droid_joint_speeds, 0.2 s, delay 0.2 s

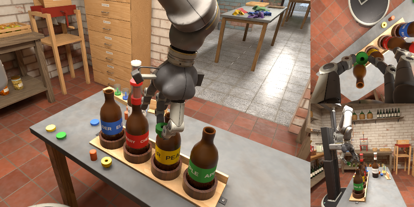R joints 33 43 -31 98 8 66 -146, 358 -435 277, -8 14 -99, 61 79 6, 29, tips 0 -28 175, 30 95 176, 0 25 177, -30 94 177. Torso joints 876. Camera -15 -685 612, 68 51 -52, 61 -79 3

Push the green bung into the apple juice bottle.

[0.14, 0.40, 0.09, -0.93, -0.21, 0.59, 0.06, 0.91, 0.000, 0.000, 0.000, 0.000, 0.000, 0.000, 0.000, 0.000, 0.000, 0.000, 0.000, 0.000, 0.000]
